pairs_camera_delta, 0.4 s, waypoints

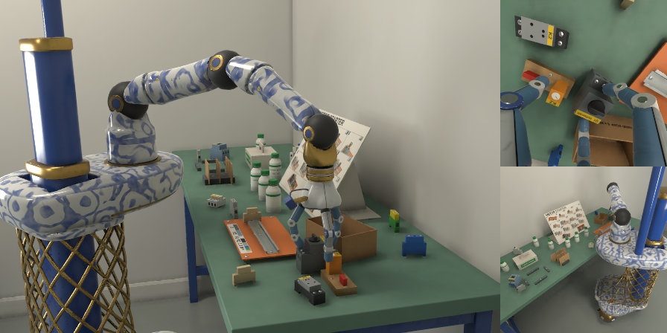R 152 171 1177, 2 97 24, -17 -23 96, 82, tips 0 -65 147, 35 21 147, -35 21 147. Base. Camera 516, -2 -97 -24

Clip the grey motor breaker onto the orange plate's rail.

position x=+0 y=+0 z=+0 grip=-12 thumb thumb_x=+0 thumb_y=+0 thumb_z=+0 index index_x=-8 index_y=-5 index_z=+0 middle middle_x=+8 middle_y=-5 middle_z=+0 | base forward=+0 left=+0 turn_left=+0.0
